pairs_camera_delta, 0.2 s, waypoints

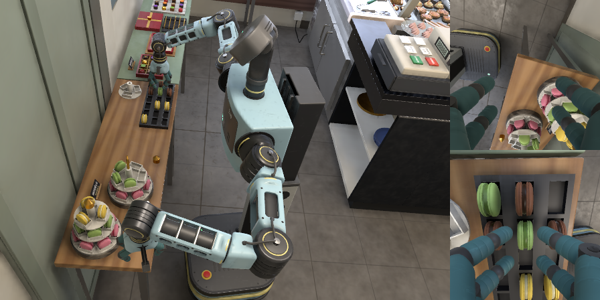R -308 -312 1803, -11 68 73, 99 9 7, 25, tips 19 -20 131, 19 21 131, -19 21 131, -19 -20 132. L -227 269 1037, -17 51 84, -95 13 -27, 63, tips 19 40 131, 19 -40 131, -19 -40 131, -19 40 131. Base. Camera 1203, 11 -68 -73

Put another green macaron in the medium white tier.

R: position x=-3 y=+22 z=+22 grip=+1 thumb thumb_x=+0 thumb_y=+0 thumb_z=+0 index index_x=+0 index_y=+0 index_z=+0 middle middle_x=+0 middle_y=+1 middle_z=+0 ring ring_x=+0 ring_y=+0 ring_z=+0 | L: position x=+0 y=+0 z=+0 rotation rx=+0.0 ry=+0.3 rz=+0.3 thumb thumb_x=+0 thumb_y=+0 thumb_z=+0 index index_x=+0 index_y=+0 index_z=+0 middle middle_x=+0 middle_y=+0 middle_z=+0 ring ring_x=+0 ring_y=+0 ring_z=+0 | base forward=+0 left=+0 turn_left=+0.0
